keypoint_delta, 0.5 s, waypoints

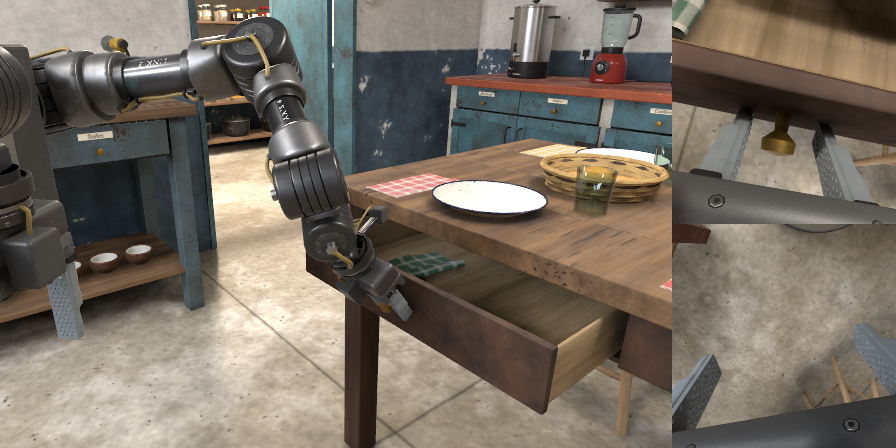R -247 242 332, 0 100 0, 13 0 99, 110. L 90 409 725, 49 79 37, 61 0 -79, 50. Camera 1084, 0 35 94, 100 0 0

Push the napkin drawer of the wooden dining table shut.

R501500501499500499499500499 L584521565526466527531466519
